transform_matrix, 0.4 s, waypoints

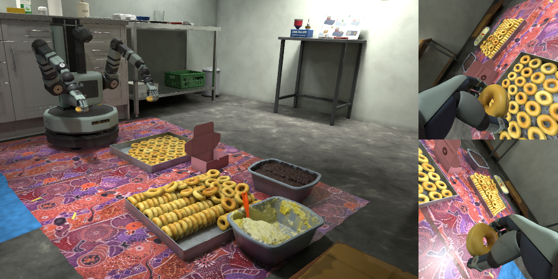R 507 -260 377, 0 0 -100, 100 8 0, 61, tips 13 2 105, 18 76 106, 3 76 105, -10 72 102. L 505 255 377, 0 0 -100, -100 9 0, 60, tips 12 -3 104, 18 -76 105, 3 -76 105, -11 -70 102. Base. Camera 2272 -1169 834, -62 72 -31, 75 66 4
right matrix: -0.082 0.997 -0.002 0.507 0.997 0.082 0.000 -0.260 0.000 -0.002 -1.000 0.377; gripper: 0.061; thumb: 0.013 0.002 0.105; index: 0.018 0.076 0.106; middle: 0.003 0.076 0.105; ring: -0.010 0.072 0.102
left matrix: -0.094 -0.996 0.003 0.505 -0.996 0.094 0.000 0.255 0.000 -0.003 -1.000 0.377; gripper: 0.060; thumb: 0.012 -0.003 0.104; index: 0.018 -0.076 0.105; middle: 0.003 -0.076 0.105; ring: -0.011 -0.070 0.102
base: 0.000 0.000 0.000

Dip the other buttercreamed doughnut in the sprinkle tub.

right matrix: -0.082 0.997 -0.001 0.507 0.997 0.082 0.000 -0.259 0.000 -0.001 -1.000 0.377; gripper: 0.057; thumb: 0.013 0.005 0.105; index: 0.018 0.075 0.106; middle: 0.003 0.075 0.105
left matrix: -0.094 -0.996 0.004 0.505 -0.996 0.094 0.000 0.256 0.000 -0.004 -1.000 0.377; gripper: 0.057; thumb: 0.012 -0.004 0.104; index: 0.018 -0.074 0.105; middle: 0.003 -0.075 0.105
base: -0.011 0.110 -0.068
